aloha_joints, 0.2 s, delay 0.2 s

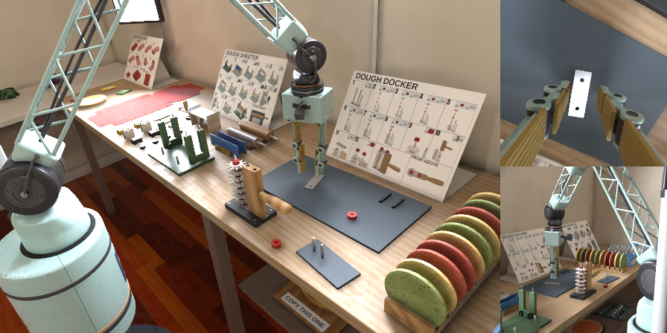R joints 25 35 105 0 41 -43, 698 -314 73, -2 1 -100, -31 95 1, 44. Torso joints 88. Camera -23 -1017 672, 50 71 -50, 76 -63 -13
[0.440, 0.606, 1.841, -0.002, 0.710, -0.754, 0.25, 0.088]

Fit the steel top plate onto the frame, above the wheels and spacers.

[0.431, 0.631, 1.832, -0.005, 0.673, -0.711, 0.25, 0.088]
